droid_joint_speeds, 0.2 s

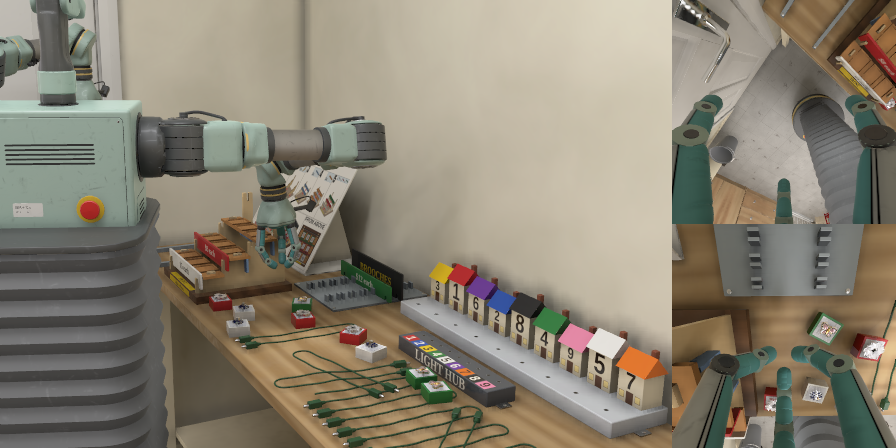R joints 85 75 -101 122 -134 96 30, 375 -404 93, 3 -10 -99, -99 16 -4, 20, tips 0 -18 147, 16 9 147, -16 9 147. L joints 111 7 -102 50 -108 118 -88, 614 70 340, 0 0 -100, 0 -100 0, 142, tips 0 82 147, 71 -41 147, -71 -41 147. Torso joints 444. Base. Camera -1576 -348 666, 97 -9 -24, -9 -100 1

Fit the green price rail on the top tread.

[-0.02, 0.14, 0.04, -0.63, 0.12, -0.18, -0.67, 0.85, 0.000, 0.000, 0.000, 0.000, 0.000, 0.000, 0.000, 0.000, 0.000, 0.00, 0.00, 0.00, 0.00, 0.00, 0.00, 0.00, 0.00, 0.000, 0.000, 0.000, 0.000, 0.000, 0.000, 0.000, 0.000, 0.000, 0.000, 0.000, 0.000, 0.00]
